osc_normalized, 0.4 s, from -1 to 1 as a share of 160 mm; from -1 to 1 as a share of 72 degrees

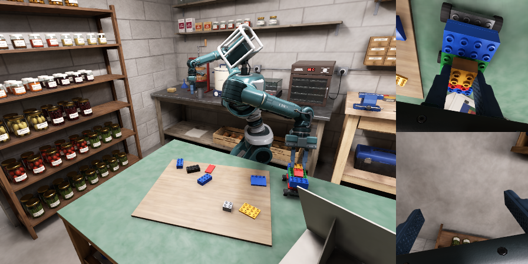R 396 -309 218, 0 0 -100, 0 100 0, 110. L -157 555 108, 8 40 -91, -98 18 0, 30. Base. Camera 136 1304 597, 13 -90 -41, -99 -13 -5

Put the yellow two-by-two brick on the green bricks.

[0.000, 0.000, 0.000, 0.000, 0.000, 0.000, -1.00, 0.013, 0.005, -0.056, 0.000, 0.000, 0.000, 0.63, 0.000, 0.000, 0.000]
